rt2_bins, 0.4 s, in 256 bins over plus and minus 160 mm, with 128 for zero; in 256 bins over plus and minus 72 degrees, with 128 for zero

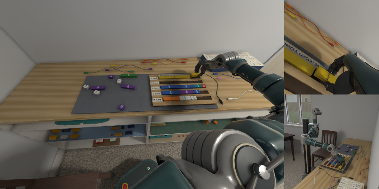R 385 -676 53, 6 -2 -100, 86 -50 6, 21, tips 15 30 124, 24 65 125, 7 66 125, -10 43 56, -22 42 51. Base. Head -32 52. Camera 114 -46 543, 52 -32 -79, -53 -85 0

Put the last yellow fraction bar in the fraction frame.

0 130 132 121 128 128 129 239 128 128 128 128 128 128 128 128 128 128 128 128 128 128 128 128 128 128 128 128
